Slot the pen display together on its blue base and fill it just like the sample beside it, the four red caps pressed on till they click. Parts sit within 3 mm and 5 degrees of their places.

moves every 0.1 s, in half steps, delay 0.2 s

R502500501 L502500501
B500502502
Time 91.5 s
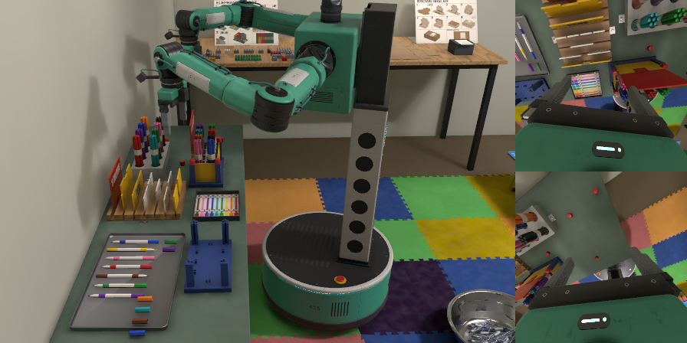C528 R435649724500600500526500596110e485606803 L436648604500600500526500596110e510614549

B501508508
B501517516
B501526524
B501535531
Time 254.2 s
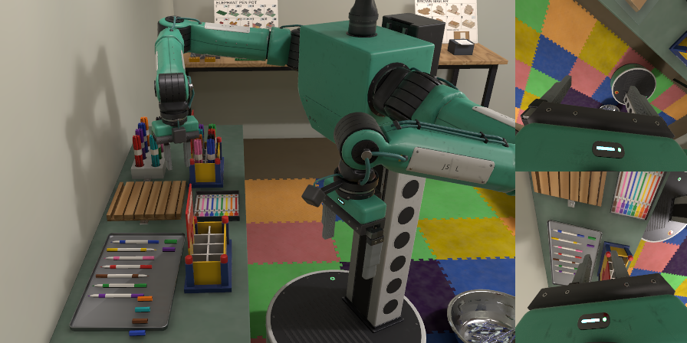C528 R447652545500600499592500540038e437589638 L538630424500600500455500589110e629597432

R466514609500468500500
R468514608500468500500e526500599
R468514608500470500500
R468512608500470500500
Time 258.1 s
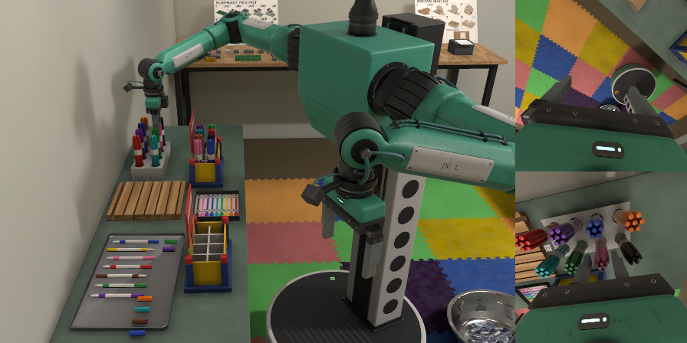C528 R410677662500600501495499600038e480601720 L538630424500600500455500589110e629597432

hold
hold
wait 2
R502476501
R502448501
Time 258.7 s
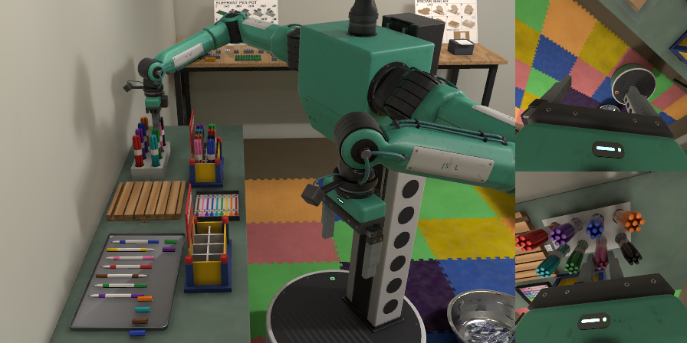C528 R410677662500600500495500600026e480601720 L538630424500600500455500589110e629597432

R502418501
R502402501
R503392497
R504392491
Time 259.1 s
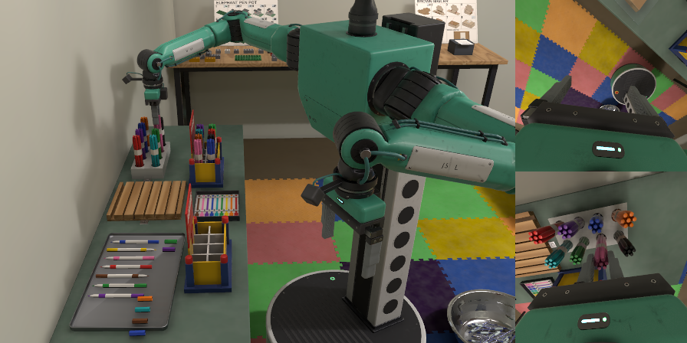C528 R410667662500600500495500600026e482600721 L538630424500600500455500589110e629597432

R509398475
R516412455e473478482 Le496498499
R525434432
R531454413
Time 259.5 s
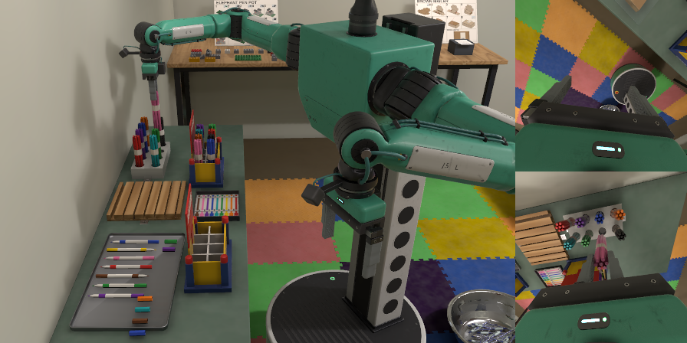C528 R411644660500600500495500600026e482598721 L538630424500600500455500589110e629597432

R536484401
R539500396
R541510396
R543510395e449478450
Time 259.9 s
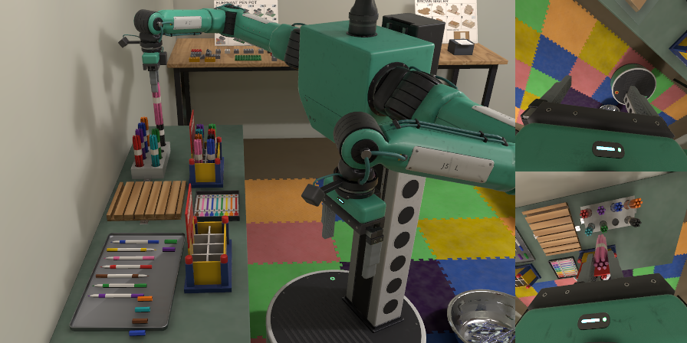C528 R416634642500600501495499600026e474594715 L538630424500600500455500589110e629597432

R547512396
R548510398
R550512400
R551510402e448482426
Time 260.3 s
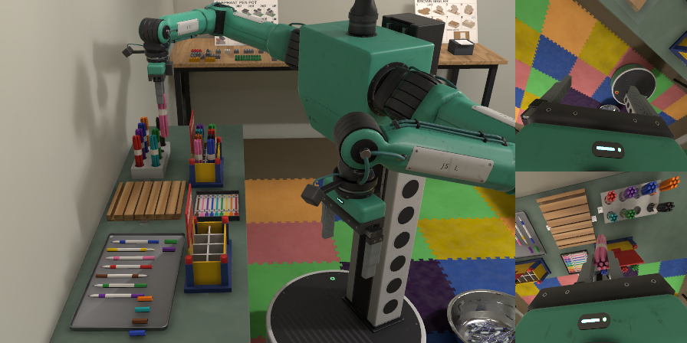C528 R425635620500600501495499600026e463591705 L538630424500600500455500589110e629597432

R553510403e451476423
R555510403
R555512403
R555512403
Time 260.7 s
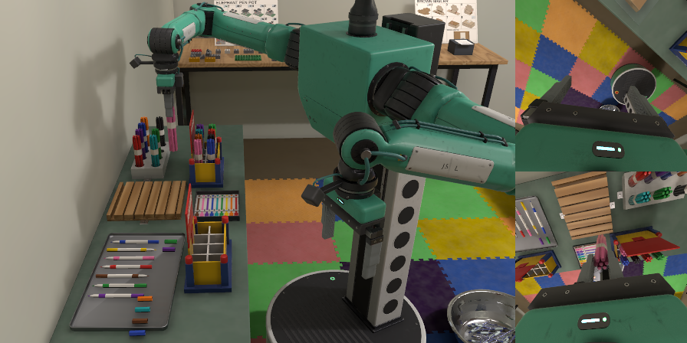C528 R436638599500600501495499600026e453588691 L538630424500600500455500589110e629597432

R555512405e462482400
R557510404e467480395
R555510405e472484391
R555510403e478488388
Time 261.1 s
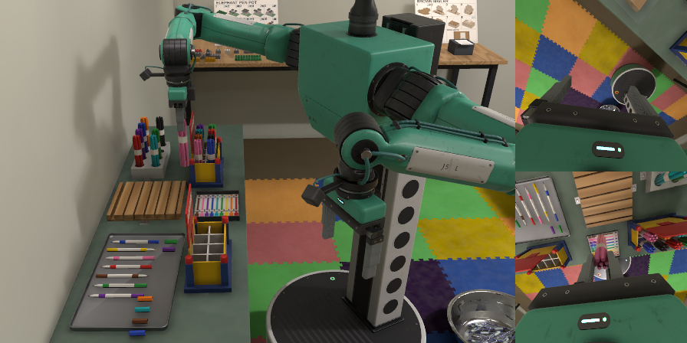C528 R447640578500600501495499600026e443586671 L538630424500600500455500589110e629597432

R551510402e483490387
R549510402e491490385
R544512399
R540512398
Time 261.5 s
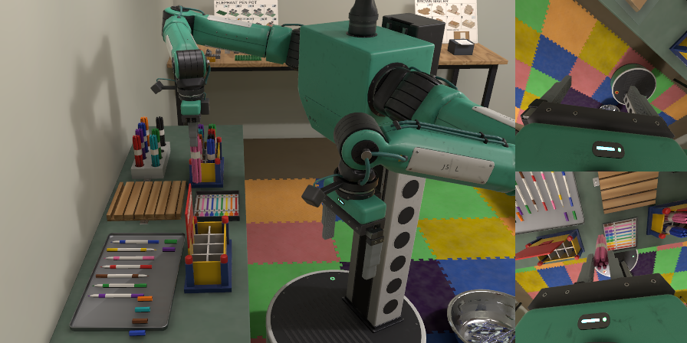C528 R458642557500600501495499600026e438584648 L538630424500600500455500589110e629597432

R535510395
R528510395
R518510393
R508512393e529500397
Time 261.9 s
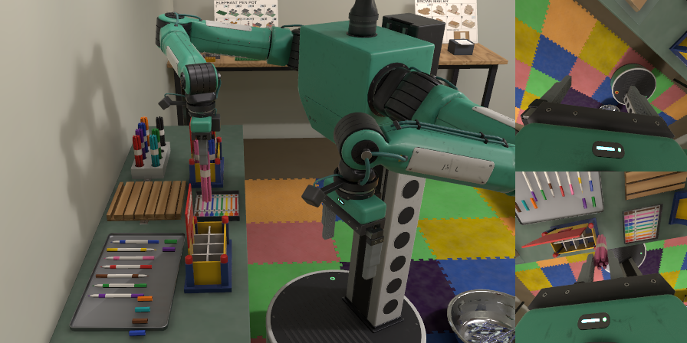C528 R467644535500600501495499600026e438584623 L538630424500600500455500589110e629597432

R497512394
R488512398
R484512413
R481514430
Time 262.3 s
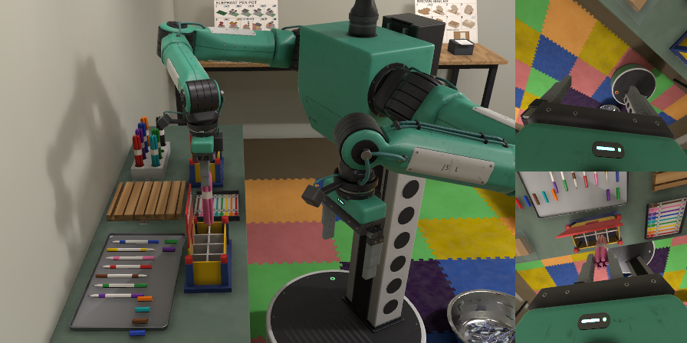C528 R469646512500600501495499600026e444586601 L538630424500600500455500589110e629597432

R483514453
R487514472
R491508490
hold
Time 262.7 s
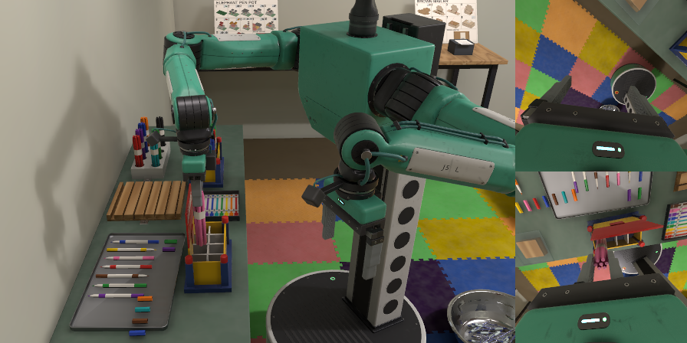C528 R466649495500600501495499600026e450589588 L538630424500600500455500589110e629597432

hold
hold
hold
hold
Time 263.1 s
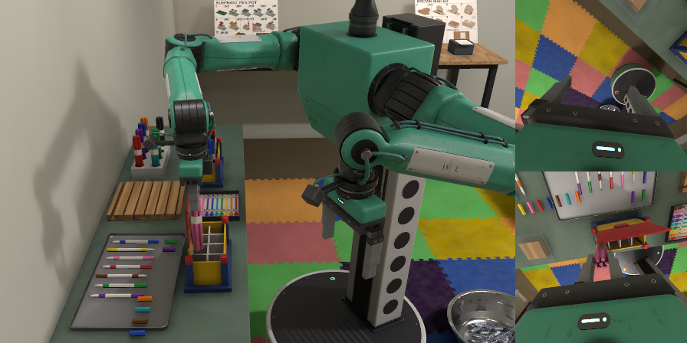C528 R465650494500600500495500600026e450590586 L538630424500600500455500589110e629597432

R501502504
R501502506
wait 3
R499514502
R497534503498498499500
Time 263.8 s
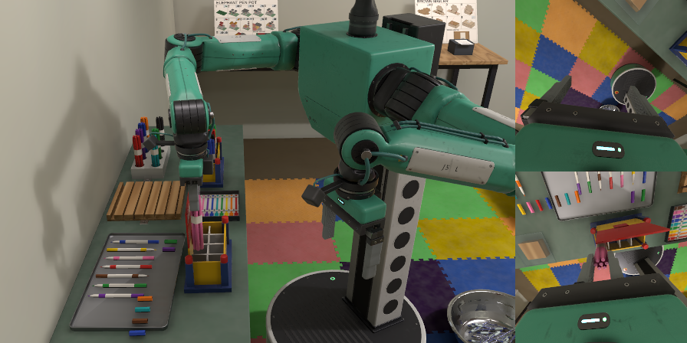C528 R465650494500600500495500600026e450590587 L538630424500600500455500589110e629597432

R497560503
R499578504
R500584502
R500578502
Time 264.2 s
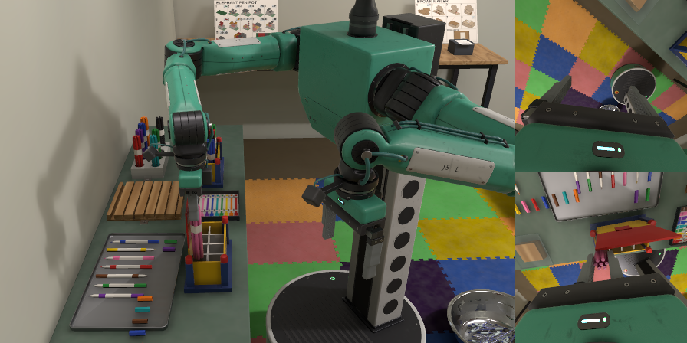C528 R464659494501600499494501600026e450594587 L538630424500600500455500589110e629597432

R501558504
R503536503
R503516503
hold
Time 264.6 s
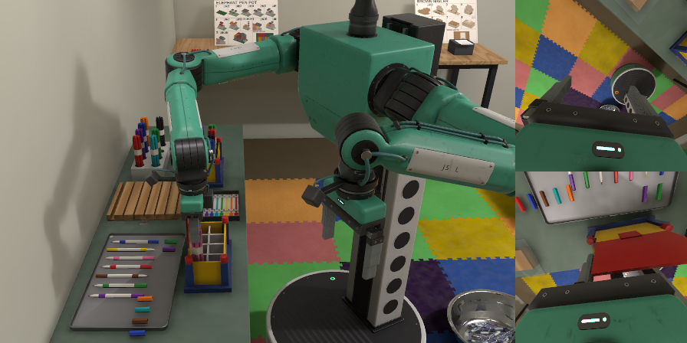C528 R464673494501600499494501600026e450602586 L538630424500600500455500589110e629597432

hold
hold
R500502502500500500510
R500502502500500500506
hold
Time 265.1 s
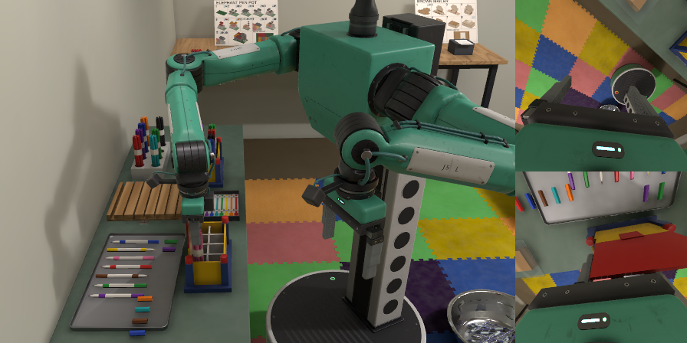C528 R464674494501600499494501600026e450603586 L538630424500600500455500589110e629597432

hold
hold
hold
R500476502
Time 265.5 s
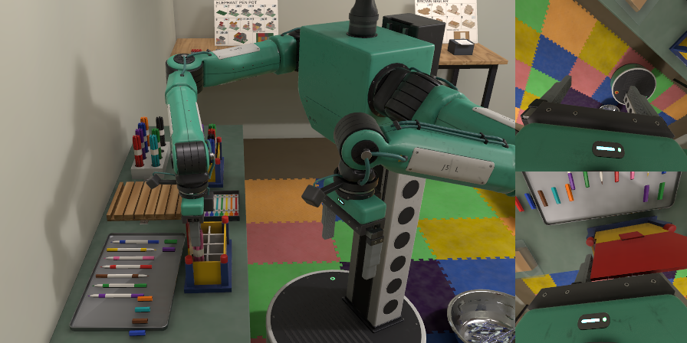C528 R464674494501600499494501600032e450603586 L538630424500600500455500589110e629597432

R501448504
R500418510
R501406520
R497408540
